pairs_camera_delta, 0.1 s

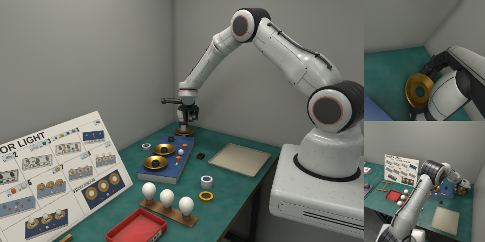R 9 49 1405, 1 92 40, 0 -40 92, 89, tips 21 12 176, 34 122 178, 9 122 178, -14 59 83, -31 58 75. Base. Camera 594, -1 -93 -37

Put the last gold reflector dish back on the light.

position x=+0 y=-9 z=-4 rotation rx=+0.1 ry=+0.0 rz=+0.0 grip=-15 thumb thumb_x=+0 thumb_y=+5 thumb_z=+0 index index_x=+0 index_y=-2 index_z=+0 middle middle_x=+0 middle_y=-3 middle_z=+0 ring ring_x=+0 ring_y=+0 ring_z=+0 little little_x=+1 little_y=+0 little_z=+0 | base forward=+0 left=+0 turn_left=+0.0
